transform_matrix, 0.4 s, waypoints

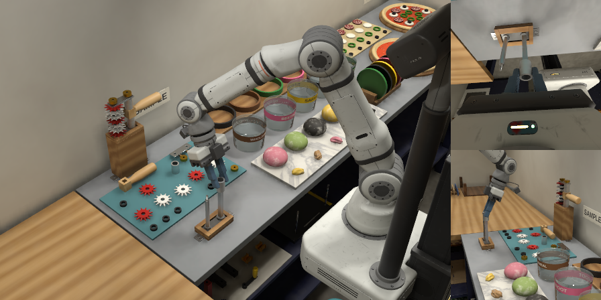R 403 260 160, -42 -1 -91, 1 -100 0, 25. Base. Camera -379 1094 1190, 53 -57 -63, -74 -68 0
matrix: 0.906 0.009 -0.424 0.403 0.007 -1.000 -0.006 0.260 -0.424 0.003 -0.906 0.160; gripper: 0.025
base: 0.000 0.000 0.000

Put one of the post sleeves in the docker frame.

matrix: 0.905 0.009 -0.425 0.403 0.007 -1.000 -0.006 0.260 -0.425 0.003 -0.905 0.118; gripper: 0.020
